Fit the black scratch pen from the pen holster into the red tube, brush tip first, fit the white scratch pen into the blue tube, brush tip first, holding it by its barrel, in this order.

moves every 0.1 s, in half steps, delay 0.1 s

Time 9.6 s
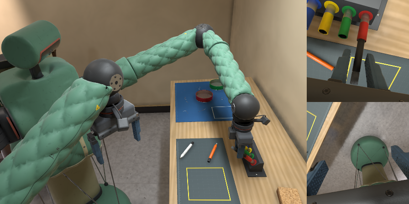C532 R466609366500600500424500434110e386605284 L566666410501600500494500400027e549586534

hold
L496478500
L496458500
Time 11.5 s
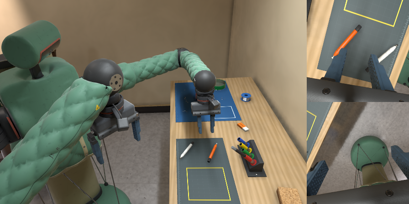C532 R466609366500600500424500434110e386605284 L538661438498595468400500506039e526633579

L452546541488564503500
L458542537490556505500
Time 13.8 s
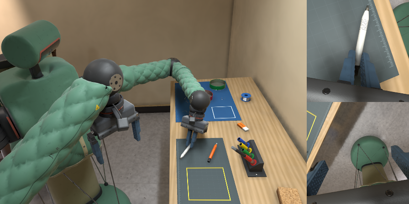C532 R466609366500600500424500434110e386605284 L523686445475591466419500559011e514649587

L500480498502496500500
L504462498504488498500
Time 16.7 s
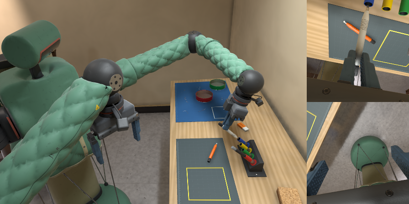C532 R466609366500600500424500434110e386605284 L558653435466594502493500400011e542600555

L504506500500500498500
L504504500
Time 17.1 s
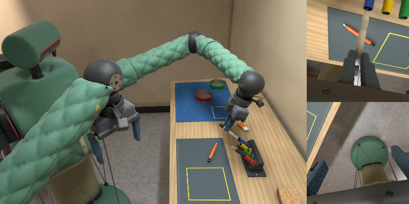C532 R466609366500600500424500434110e386605284 L559655435466594502493500400011e542600555

L506504500
L506502500
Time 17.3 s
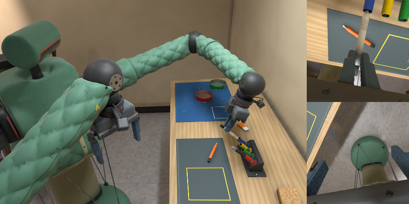C532 R466609366500600500424500434110e386605284 L560656435466594502493500400011e542600555

L504502500
L504504500
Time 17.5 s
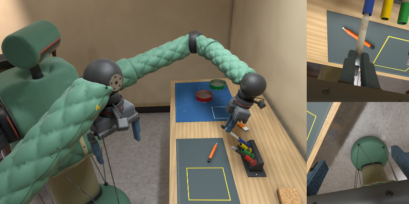C532 R466609366500600500424500434110e386605284 L561656435466594502493500400011e542600555

L504504500
L504504502
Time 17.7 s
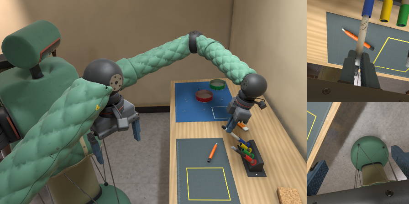C532 R466609366500600500424500434110e386605284 L562657434466594502493500400011e543600554

L506506502
L506506500
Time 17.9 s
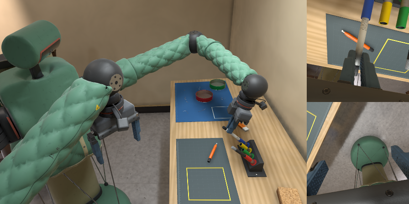C532 R466609366500600500424500434110e386605284 L562658434467594502493500400011e543600554

L504504500
L504504500
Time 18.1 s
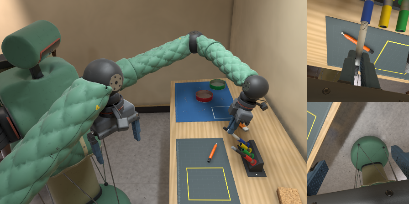C532 R466609366500600500424500434110e386605284 L563659434466594502493500400011e543600554

L504504500
L504504500
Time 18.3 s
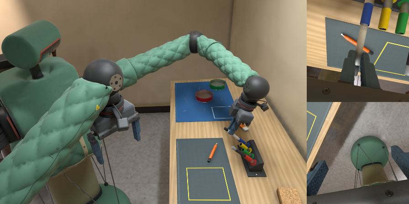C532 R466609366500600500424500434110e386605284 L564660434466594502493500400011e543600554

L504504502
L506504502
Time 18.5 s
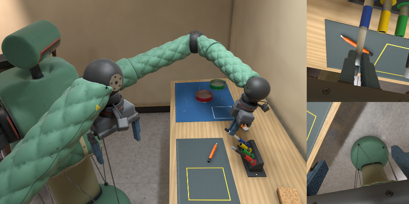C532 R466609366500600500424500434110e386605284 L565661434466594502493500400011e543600553

L506504500
L504504500
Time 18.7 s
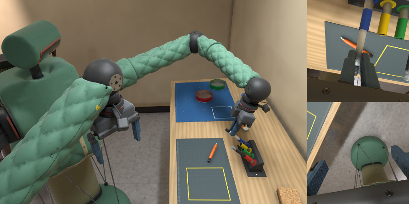C532 R466609366500600500424500434110e386605284 L566662434466594502493500400011e543600553

L502502500
L502500500
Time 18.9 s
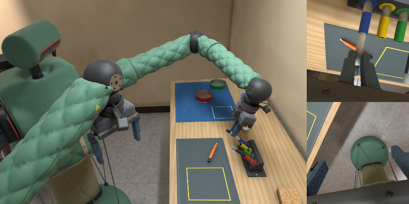C532 R466609366500600500424500434110e386605284 L566662434466594502493500400011e543600553

hold
hold
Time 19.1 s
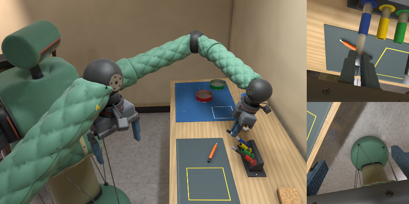C532 R465609366500600500424500434110e386605284 L567663434466594502493500400011e543599552

hold
L498498500500500500500
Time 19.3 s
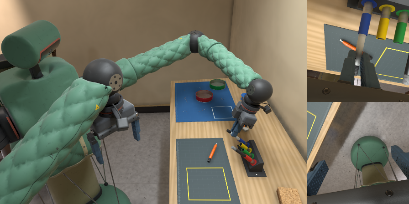C532 R466609366500600500424500434110e386605284 L567663434466594502493500400011e543599552

hold
hold
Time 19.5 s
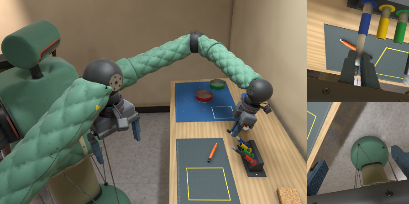C532 R466609366500600500424500434110e386605284 L567663434466594502493500400011e544599552

hold
L498498500500500500516
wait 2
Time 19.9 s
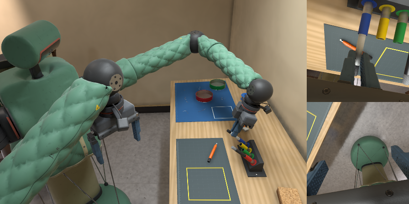C532 R466609366500600500424500434110e386605284 L567662434465594502493500400011e544599552

hold
L498488502500500498500
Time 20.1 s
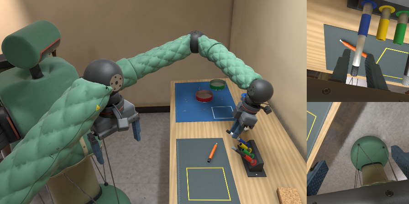C532 R466609366500600500424500434110e386605284 L567663434465594502493500400027e544599552

L504476502
L510456499500500498521
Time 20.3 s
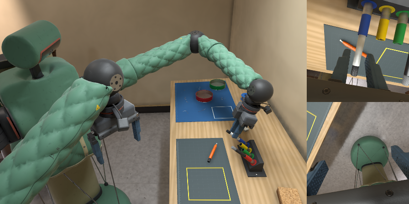C532 R466609366500600500424500434110e386605284 L567662434466594502493500400027e543599552

L514426497
L512408499500500500531
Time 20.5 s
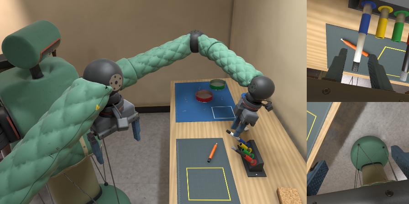C532 R466609366500600500424500434110e386605284 L569656434467594502493500400048e543597552

L506406500
L502418500500500500519e505478482
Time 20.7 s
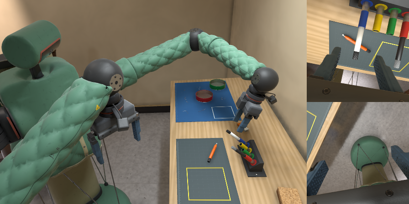C532 R466609366500600500424500434110e386605284 L570649434466594502493500400069e543595551

L500440500
L498464502
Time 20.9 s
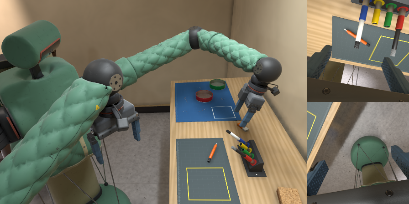C532 R466609366500600500424500434110e386605284 L571640434466594502493500400088e543593551

hold
hold
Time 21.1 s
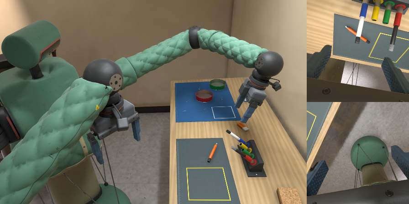C532 R466609366500600500424500434110e386605284 L571636434466594502494500400088e543593551

hold
hold
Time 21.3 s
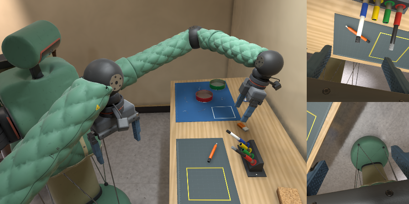C532 R466609366500600500424500434110e386605284 L571636434466594502494500400088e543593551

hold
hold
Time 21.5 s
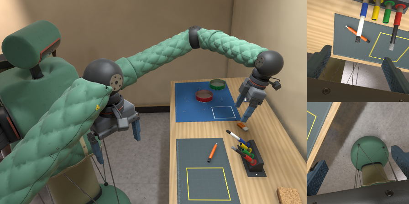C532 R466609366500600500424500434110e386605284 L571636434466594502493500400088e543592551

hold
hold
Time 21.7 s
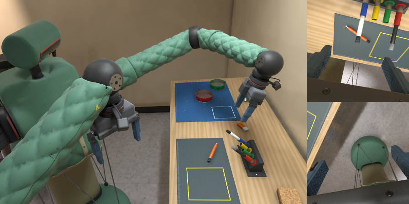C532 R466609366500600500424500434110e386605284 L571636434466594502493500400088e543592551

hold
hold
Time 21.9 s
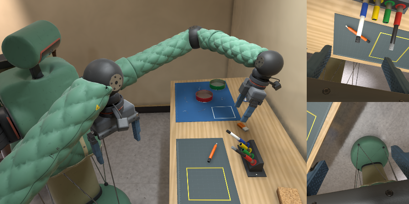C532 R466609366500600500424500434110e386605284 L571636434466594502493500400088e543592551

done
